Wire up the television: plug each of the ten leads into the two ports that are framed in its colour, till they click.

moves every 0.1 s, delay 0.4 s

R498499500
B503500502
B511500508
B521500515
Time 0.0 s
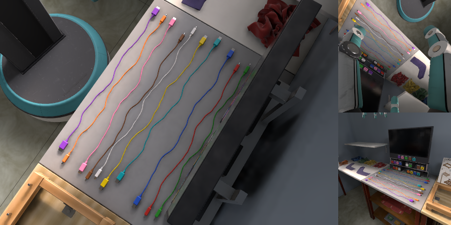C576 R454650367500600500568500573158t500410647i585472647m553573647r447573647l415472647e363579414

B531501522
B538501528
B543501532
B546501533
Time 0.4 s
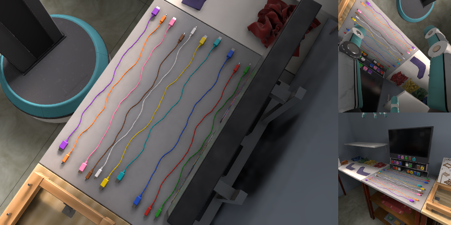C576 R458650368500600500567500574158t500410647i585472647m553573647r447573647l415472647e367579411

B545501533
B541501531
B535501526
B528501520
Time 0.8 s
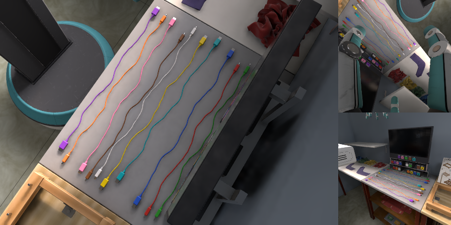C576 R478650366500600500560500580158t500410647i585472647m553573647r447573647l415472647e383579402

B518501514
B508500506
hold
hold
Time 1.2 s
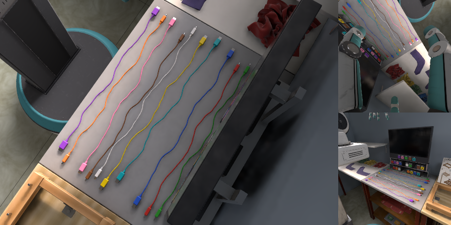C576 R495650367500600500553500585158t500410647i585472647m553573647r447573647l415472647e396579395

hold
hold
hold
hold
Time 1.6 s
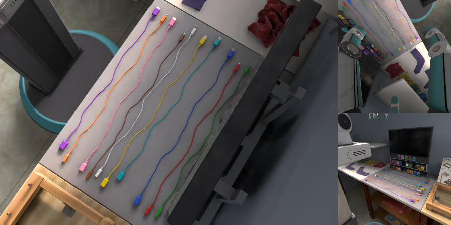C576 R496650368500600500552500585158t500410647i585472647m553573647r447573647l415472647e398579395

hold
hold
hold
R499502498500501500500
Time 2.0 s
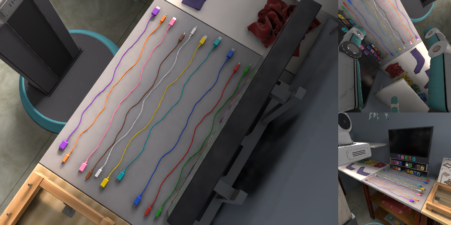C576 R497650367500600500552500585158t500410647i585472647m553573647r447573647l415472647e399579394

R500506494499502500500
R500511489498504500500
R500516484497506499500
R501520480496507499500
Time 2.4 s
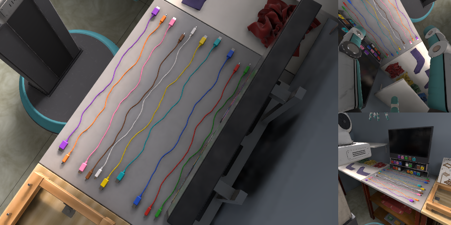C576 R497650367500600500553500585158t500410647i585472647m553573647r447573647l415472647e399579394

R500525476495508499500
R500531473495510498500
R499534470494511498500
R496538467493511498500
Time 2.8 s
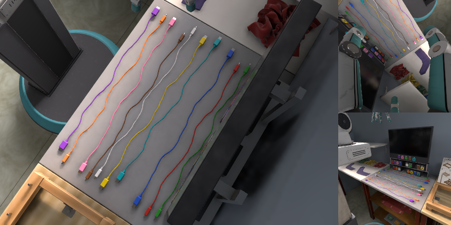C576 R498657361500600496559503581158t500410647i585472647m553573647r447573647l415472647e401579393

R494542465493512497500
R491545464493513497500
R488547463493513496500
R485550464494512495500
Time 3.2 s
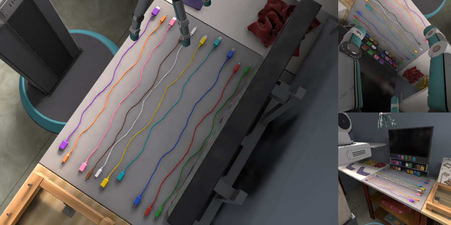C576 R498673348501599487571508570158t500410647i585472647m553573647r447573647l415472647e406580390

R482552467494512495500
R480553470495512495500
R479553475496511493500
R479552480498511491500
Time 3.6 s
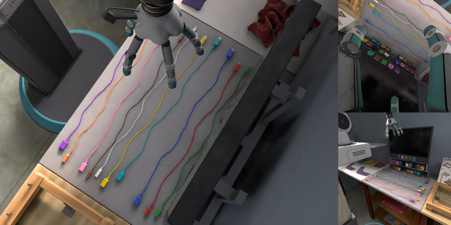C576 R494694332503597478584510554158t500410647i585472647m553573647r447573647l414472647e412583385

R482550485499511489500
R487546490501511488500
R493542495503511486500
R498538499504511484500
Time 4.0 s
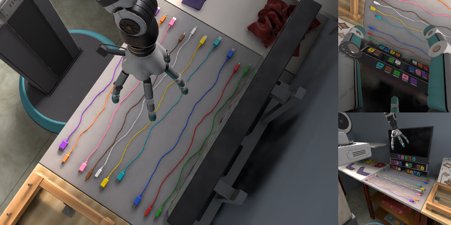C576 R486717320508596472592503538158t500410647i585472647m553573647r447573647l414472647e418587377

R500534502505511484500
R501531504506512483500
R501528505508512483500
R500525508509512483500
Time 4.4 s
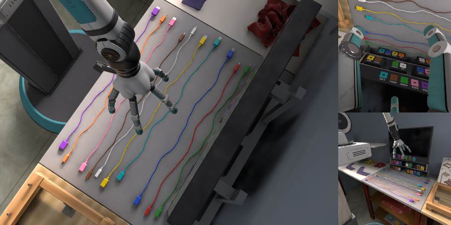C576 R484736318523594473596483522158t500410647i585472647m553573647r447573647l414472647e424593368

R499523511510512483500
R498519512510511484500
R497516512511511484500
R497513513511511484500
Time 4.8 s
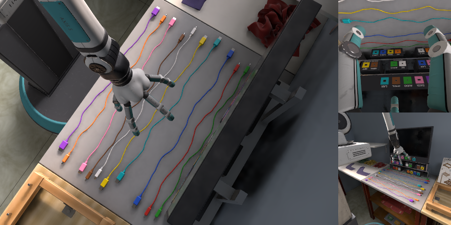C576 R485749320541589478591458501158t500410647i586472647m553573647r447573647l414472647e429600360

R496511513512510485500
R497508513512509486500
R496506513511509487500
R495504513511508488500
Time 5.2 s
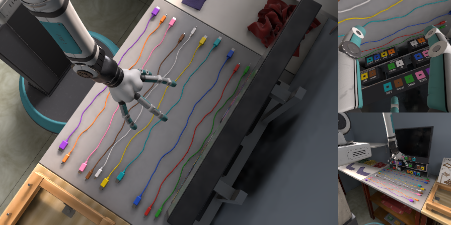C576 R485757326558580484577440478158t500410647i586472647m553573647r447573647l414472647e432607352

R495502512511507489500
R495500510510507490500
R495499509508506492500
R496499508507505493500
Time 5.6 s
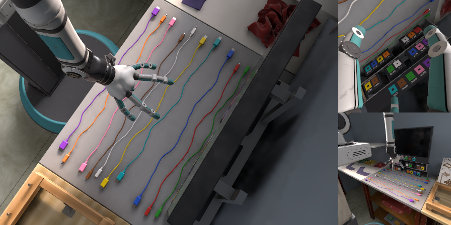C576 R484759331571570488560432457158t500410647i586472647m553573647r447573647l415472647e434614346

R497499506507504493500
R497499505506504494500
R497499504504503496500
R497498503502502498500
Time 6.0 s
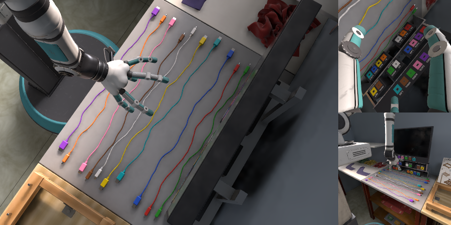C576 R483759335578562490546432443158t500410647i586472647m553573647r447573647l414472647e434619342

hold
hold
hold
hold
